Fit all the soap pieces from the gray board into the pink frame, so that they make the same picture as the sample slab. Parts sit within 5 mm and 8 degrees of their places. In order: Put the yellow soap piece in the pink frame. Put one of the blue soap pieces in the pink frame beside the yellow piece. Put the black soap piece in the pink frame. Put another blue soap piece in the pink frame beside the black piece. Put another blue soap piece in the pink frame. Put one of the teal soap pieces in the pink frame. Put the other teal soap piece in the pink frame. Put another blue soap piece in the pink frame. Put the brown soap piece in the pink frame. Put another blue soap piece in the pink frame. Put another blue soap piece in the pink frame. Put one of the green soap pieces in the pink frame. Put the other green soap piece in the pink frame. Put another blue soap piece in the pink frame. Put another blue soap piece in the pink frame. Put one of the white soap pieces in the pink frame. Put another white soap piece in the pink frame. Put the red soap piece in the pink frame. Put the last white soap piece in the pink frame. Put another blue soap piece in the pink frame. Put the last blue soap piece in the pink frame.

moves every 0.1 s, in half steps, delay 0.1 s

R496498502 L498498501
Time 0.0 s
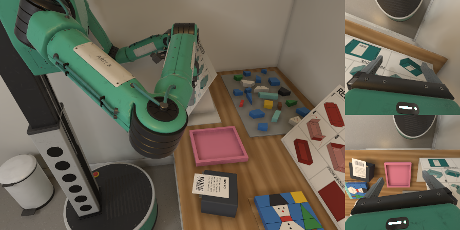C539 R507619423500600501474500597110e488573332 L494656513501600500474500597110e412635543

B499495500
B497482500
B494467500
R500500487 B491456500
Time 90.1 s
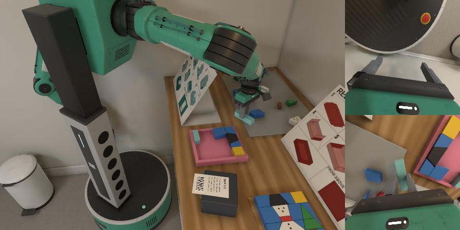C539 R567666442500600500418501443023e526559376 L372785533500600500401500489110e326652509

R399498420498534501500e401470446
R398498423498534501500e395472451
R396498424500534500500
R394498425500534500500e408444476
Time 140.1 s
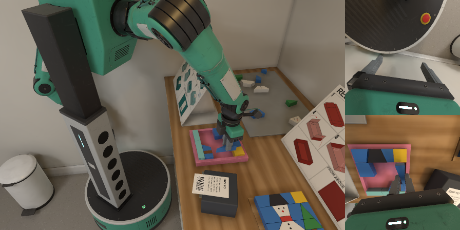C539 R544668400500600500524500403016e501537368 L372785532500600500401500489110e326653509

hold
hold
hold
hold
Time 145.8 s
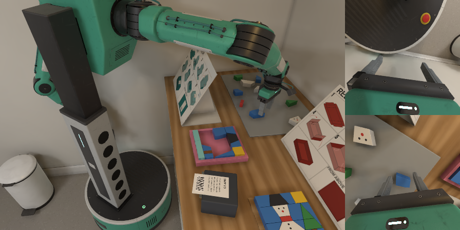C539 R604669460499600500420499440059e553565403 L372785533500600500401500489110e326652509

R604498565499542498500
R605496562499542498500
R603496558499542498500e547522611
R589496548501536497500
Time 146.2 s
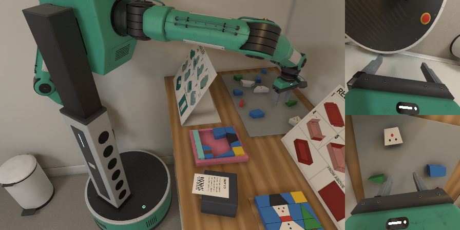C539 R627669474498600500405499469059e565570425 L372785533500600500401500489110e326652509

R572496539500528496500
R548502522498518496500
R529506512499510498500
R515510503
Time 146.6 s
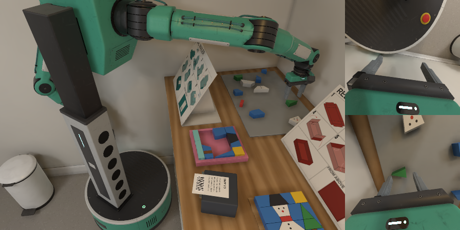C539 R641669482499600500401499487059e569574440 L372785533500600499401500489110e325652509

R505512502501502497500
hold
R497500499500500500500
hold
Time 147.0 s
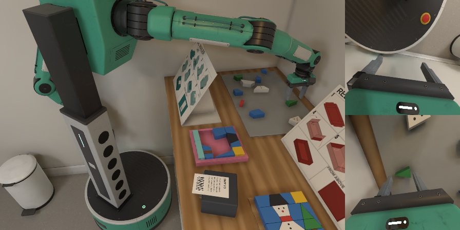C539 R643672482500600500401500489059e569576442 L372785533500600500401500489110e325652509

hold
hold
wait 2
R496496497
hold
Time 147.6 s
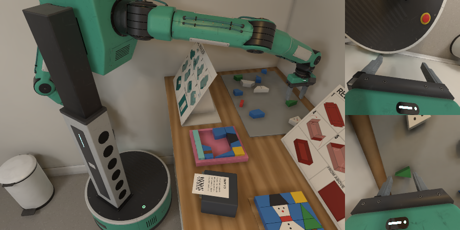C539 R643672482500600500401500489059e569576442 L372785533500600500401500489110e325652509

R496496497
hold
hold
hold
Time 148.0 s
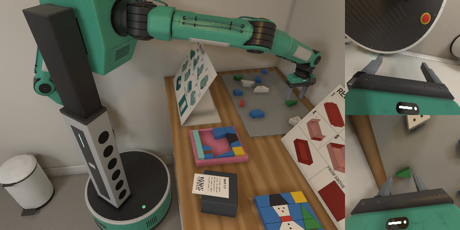C539 R643672482500600500401500489059e569576442 L372785533500600500401500489110e326652509

R497506499
R497514499
R497518499
R497514499
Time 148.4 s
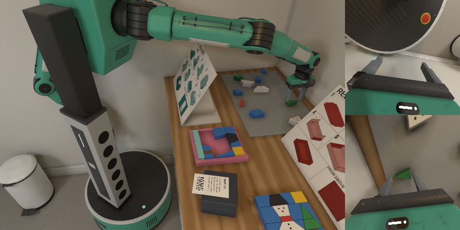C539 R643675482500600500401500489059e569578443 L372785533500600500401500489110e325652509

R497506499
hold
hold
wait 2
R497498499500502500484
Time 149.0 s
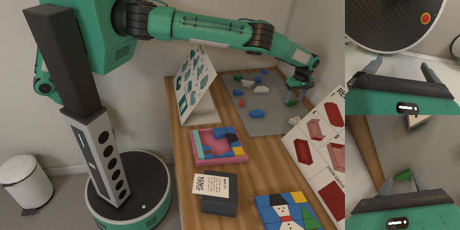C539 R643676482500600500401500489059e569578444 L372785533500600500401500489110e325652509

hold
hold
hold
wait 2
R497466499
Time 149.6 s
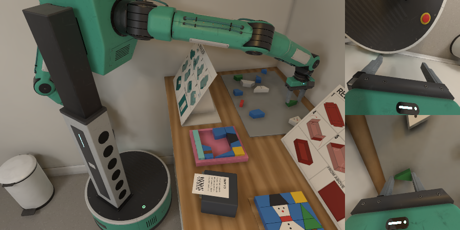C539 R643676482500600500401500490049e569578444 L372785533500600500401500489110e325652509

R495438498
R490446494
R482470487
R463484472
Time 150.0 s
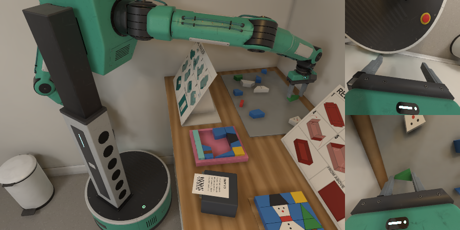C539 R641666480500600500401500490049e568573437 L372785533500600500401500489110e325652509

R442488454
R420490434
R403492420
R396496415
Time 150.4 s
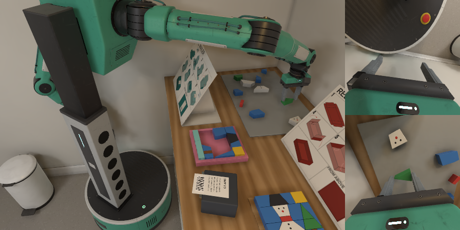C539 R626665467500600500401500490049e560568415 L372785533500600500401500489110e326652509

R396498415
R396498415e433478400
R396498415500502500500e426482403
R396498415e419482412
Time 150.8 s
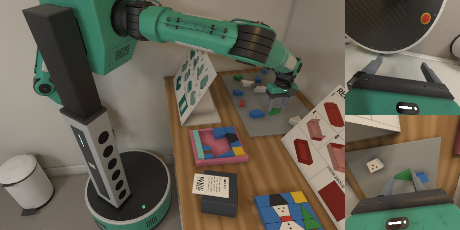C539 R604665449501600500400501490049e545563393 L372785533500600500401500489110e325653509

R394498416e419476423
R394498416e415474430
R395498417e412472436
R394498420e408468442
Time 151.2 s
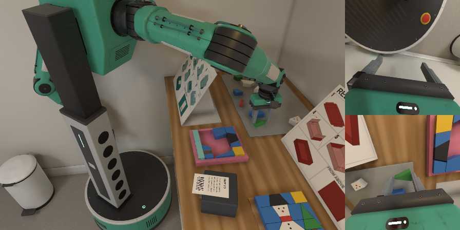C539 R581665431501600500400501491049e526557377 L372785533500600500401500489110e326652510

R393498418e406468450
R394498420499502503500e405468457
R394498425e407466465
R410498437e415468472
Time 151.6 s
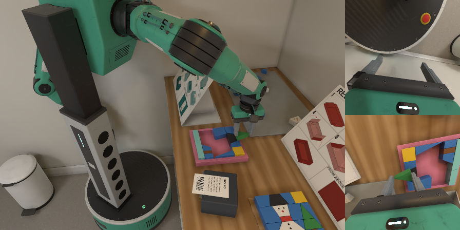C539 R558666413500600500400500492049e505550367 L372785532500600500401500489110e325652509

R427498452500500500500
R451502467
R469506480e489478501
R484512491e515480508
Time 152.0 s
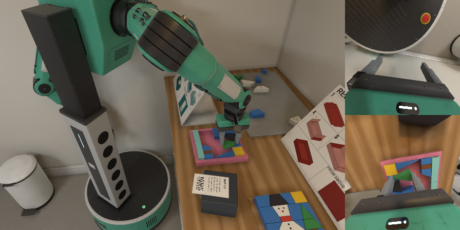C539 R547666405500600500400500491049e496545365 L372785532500600500401500489110e326652509

R492512498e523486510
hold
R498500501
hold
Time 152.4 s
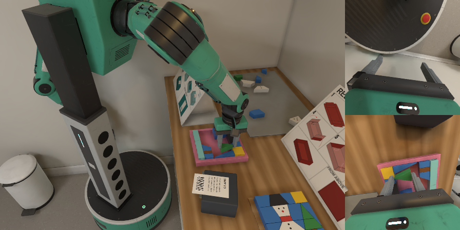C539 R546668404500600500400500491049e498543366 L372785532500600500401500489110e326652509

hold
hold
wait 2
R499500503
R500500504
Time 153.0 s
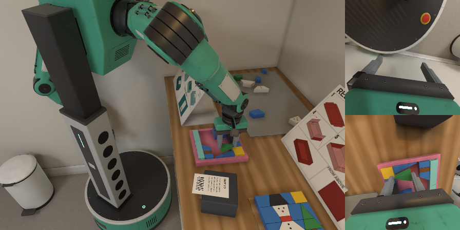C539 R546668404500600500400500492049e499543366 L372785532500600500401500489110e326652509

hold
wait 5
R501500502
R501504502
R499506503
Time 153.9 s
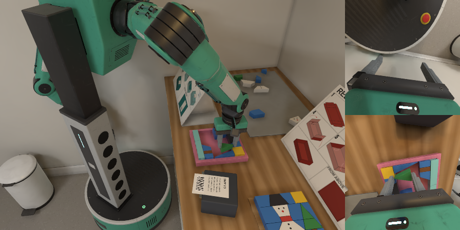C539 R546669405500600500400500492049e499543366 L372785532500600500401500489110e326652509

R499510503
R498516501
R498520501
R497518499
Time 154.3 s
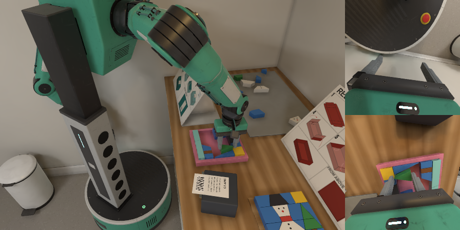C539 R546672405500600500400500491049e502546366 L372785532500600500401500489110e326652509

R499512498
R500508500
R500504500
R500500500
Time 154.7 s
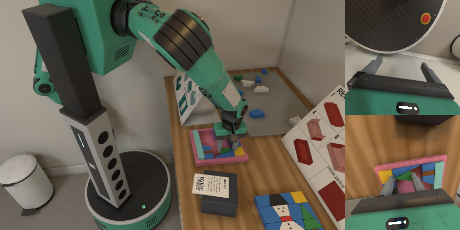C539 R546675404500600500400500491049e503547367 L372785532500600500401500489110e326652509

hold
hold
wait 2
R498498501500500500510
R498498501500500500506
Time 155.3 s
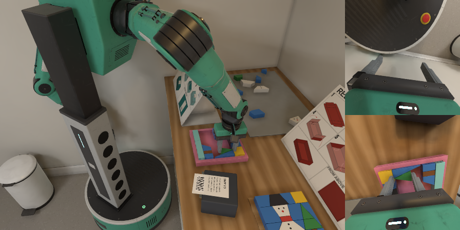C539 R546675404500600500400500492050e503547367 L372785532500600500401500489110e326652509

hold
hold
hold
hold
R499486503500500500483
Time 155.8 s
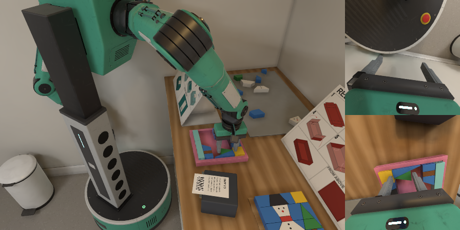C539 R546675404500600500400500492055e503547367 L372785532500600500401500489110e326652509

R499474503
R502470508499498498500
R508474519500494500500
R522484541500486500500
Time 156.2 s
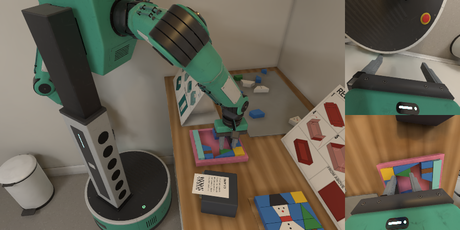C539 R547670406500600500401500490038e501544367 L372785532500600500401500489110e326652509

R535494565500478500500e548518513
R547500593500470500500e571532523
R554500611500464500500e588532533
R556498619500460500500e596536544
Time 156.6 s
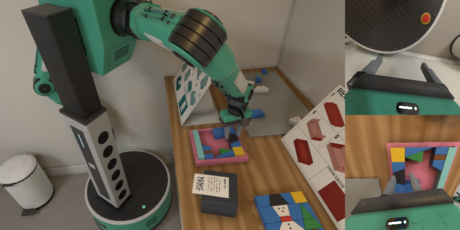C539 R557669424500600500405500469038e516549372 L372785532500600500401500489110e326652509

R555498620500460500500e595536551
R553498621500460500500e592540558
R550498621500460500500
R547498622500460500500
